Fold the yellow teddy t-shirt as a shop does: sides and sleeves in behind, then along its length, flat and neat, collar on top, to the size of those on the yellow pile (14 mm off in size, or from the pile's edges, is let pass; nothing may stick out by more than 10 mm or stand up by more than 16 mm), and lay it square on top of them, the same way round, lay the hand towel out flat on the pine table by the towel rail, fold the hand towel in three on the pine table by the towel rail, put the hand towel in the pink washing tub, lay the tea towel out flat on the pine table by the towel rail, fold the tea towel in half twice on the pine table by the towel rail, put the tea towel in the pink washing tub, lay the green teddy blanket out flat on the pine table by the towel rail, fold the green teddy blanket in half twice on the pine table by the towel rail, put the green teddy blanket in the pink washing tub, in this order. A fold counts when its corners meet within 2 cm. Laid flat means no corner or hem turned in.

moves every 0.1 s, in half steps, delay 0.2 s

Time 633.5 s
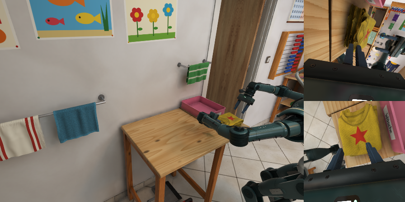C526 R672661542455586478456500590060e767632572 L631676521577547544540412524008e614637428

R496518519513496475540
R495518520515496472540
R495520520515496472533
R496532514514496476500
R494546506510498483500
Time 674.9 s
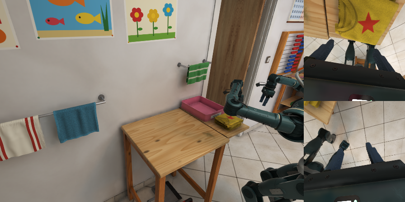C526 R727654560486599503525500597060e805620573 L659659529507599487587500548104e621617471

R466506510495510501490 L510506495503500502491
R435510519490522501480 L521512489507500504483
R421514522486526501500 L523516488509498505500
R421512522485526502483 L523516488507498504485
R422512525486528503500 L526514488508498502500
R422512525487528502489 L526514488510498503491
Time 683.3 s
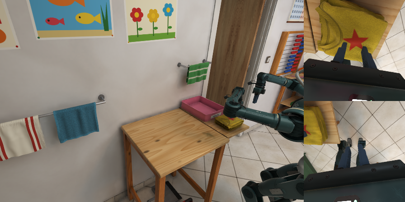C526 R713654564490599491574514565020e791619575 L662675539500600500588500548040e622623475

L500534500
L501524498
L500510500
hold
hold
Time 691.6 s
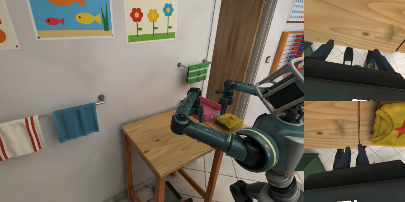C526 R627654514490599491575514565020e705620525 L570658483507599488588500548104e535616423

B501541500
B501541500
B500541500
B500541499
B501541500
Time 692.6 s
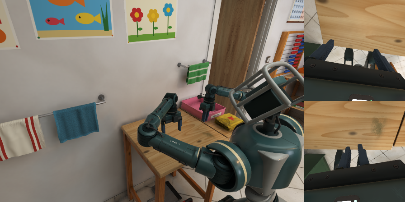C526 R588654493490599491575514565020e667620503 L532658461507599488588500548104e496616402

B501537500
B501536500
B500536500
B500535500
B501534499
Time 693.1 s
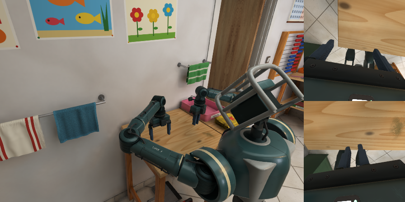C526 R571654483490599491575514565020e649620493 L514658452507599488588500548104e479616392

B501532499
B501531500
B500530500
B500530500
B501529500
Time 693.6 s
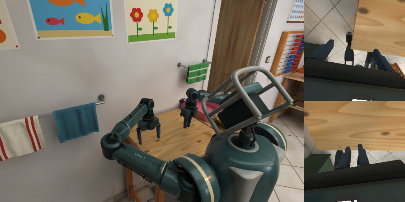C526 R555654474490599491575514565020e633620484 L499658443507599488588500547104e463616383

B501527500
B501525500
B500524500
B500523500
B500521500
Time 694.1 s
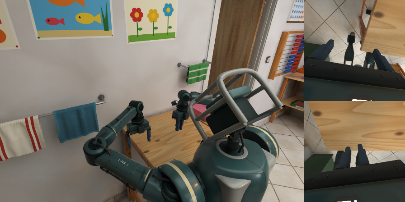C526 R542654467490599491575514565020e620620476 L485658435507599488588500547104e450616376

B501520499
B501518499
B500517500
B500515500
B500514500
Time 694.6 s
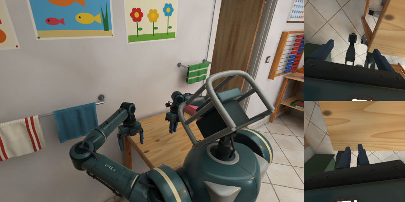C526 R532654461490599491575514564020e609620470 L475658430507599488588500547104e438616370

B500512500
B500510500
B500508500
B500507500
B501505500
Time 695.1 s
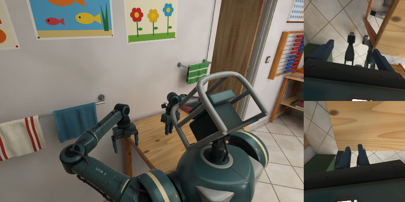C526 R526654457490599491575514564020e605620467 L469658426507599488588500547104e434616367

B501504500
hold
B500502500
B501503500
B503507500
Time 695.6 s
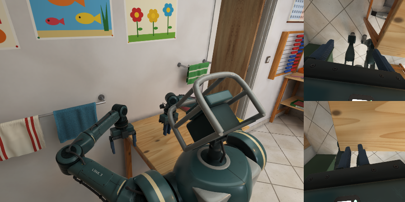C526 R524654456490599491575514564020e602620466 L467658425507599488588500547104e432616366

B505511500
B507515500
B509519500
B511522500
B512525500
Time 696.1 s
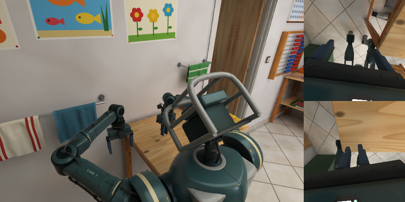C526 R519654456489599491575514564020e597620465 L462658425507599488588500547104e427616365

B513528500
B514531500
B515533501
B516535501
B517536500
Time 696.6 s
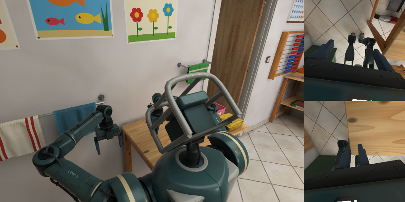C526 R504654454489599491575514564020e582620464 L447658423507599488588500547104e411616364

B518537500
B518538500
B518539500
B518539500
B518539501
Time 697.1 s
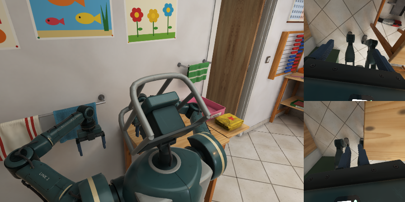C526 R482654452489599491575514565020e560620462 L425658421507599488588500547104e390616362

B518538501
B517537500
B516535500
B515533500
B515531500
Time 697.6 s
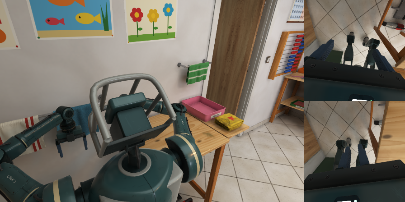C526 R459654450490599491575514565020e537620460 L402658419507599488588500548104e367616359

B514529500
B512526500
B510522500
B509519500
B508516501
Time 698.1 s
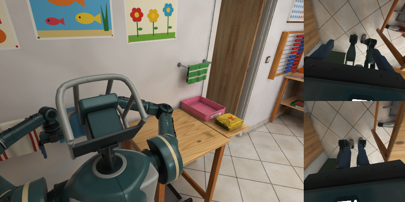C526 R441654448490599491575514565020e519620458 L384658417507599488588500548104e349616357

B506513501
B504509500
B502505499
hold
hold
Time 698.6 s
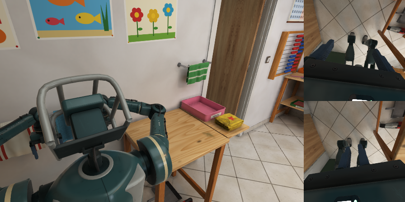C526 R432654447490599491575514565020e510620457 L375658416507599488588500548104e340616356

hold
B500504500
B500511501
B500519502
B500525503
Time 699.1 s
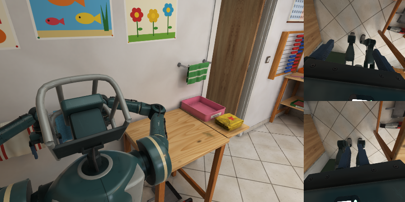C526 R432654447489599491575514565020e510620457 L375658416507599488588500548104e339616356

B500530503
B500532503
B501532503
B501529503
B500525502
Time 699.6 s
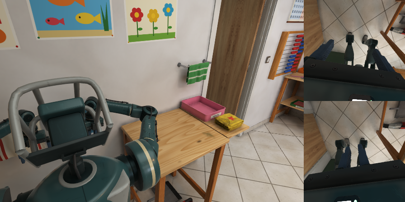C526 R419654440490599491574514565020e497620450 L362658408507599488588500548104e327616348

B500518502
B500511501
hold
hold
hold
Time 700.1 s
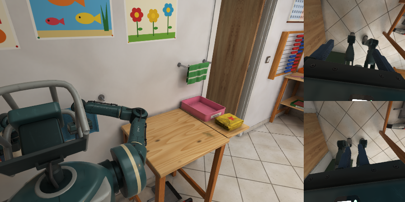C526 R407654433490599491574514566020e485620445 L351658401507599488587499549104e317616341

hold
hold
R504504509509492501500 L504504509507510507494
R508508517518482502500 L510506518513520513489
R511508521522480502500 L512506522517524515500
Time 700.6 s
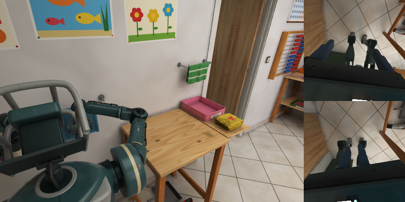C526 R408654433490599491574514566020e486620445 L352658401507599488587500549104e317616341

R510508522523480500500 L512506522517524515483
R508508521523480500500 L512506522517524515500
R509508520521480501500 L512506522517524515484
R509508520521480501500 L511506523518524516500
R506508520523480500500 L512506522517524515495
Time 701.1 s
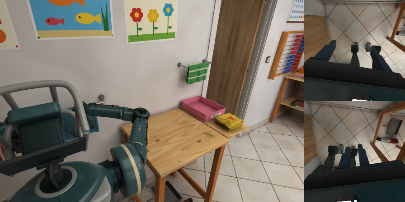C526 R410656439489599508561500579020e488619445 L354659407493600502595506530088e318615344

R506506520523478500500 L514506523517524515500
R508506521522478502500 L514506523517526515495
R509506520521480501500 L514506523517524515500
R507508519521480501500 L514506523517524515494
R507508519522480502500 L512506522517524515500
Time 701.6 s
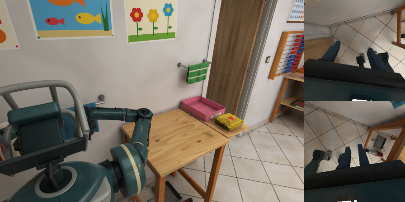C526 R412658444484595527545483588020e493620444 L358661413481596521598517510071e319615345

R507506519522480502503 L512504522517524515495
R507506519521480501500 L514504523518524513500e502496501
R506508520522480499500 L514506523518524516496
R504512521526484500500 L510510522517518522500
R502516523531488500500 L507514523515514526496
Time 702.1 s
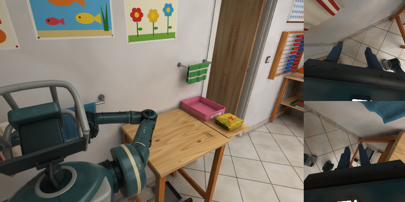C526 R414660449477588542528465589023e499621443 L362662419476588540595530491060e320615347

R502518523532490501500 L507516523516512527500
R502518523531490500500 L505516522516512527496
R502518520531488500500e511508497 L505516522515512528500
R502518520531488500500 L507514523515510528497
R502518520532490501500 L507514523515510528500
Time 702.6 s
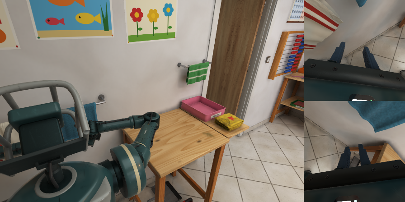C526 R415664455471574561518442579023e503625443 L364666425464574557584553485048e323616351

R502518520532490501500 L505514522515512528496
R501516522531490500500 L505514522515512528500
R502516520531488500500 L508514521515512528496
R502516520533488499500 L510514522516512527500
R500516519533490499500 L510514522516512527496e524508526
